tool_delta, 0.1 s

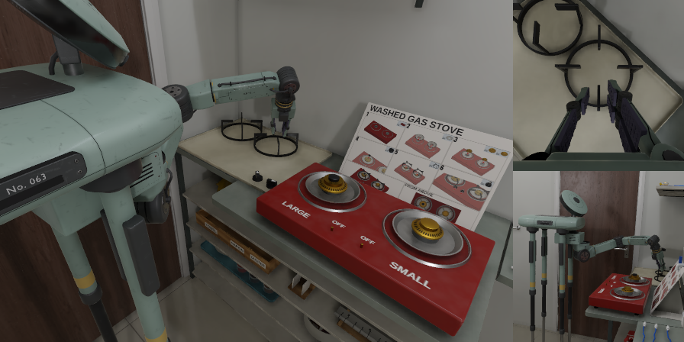R 101 497 1103, -3 90 44, 100 0 6, 30. Base. Camera 1459, 1 53 85, 100 -3 0

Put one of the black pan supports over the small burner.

R497501507
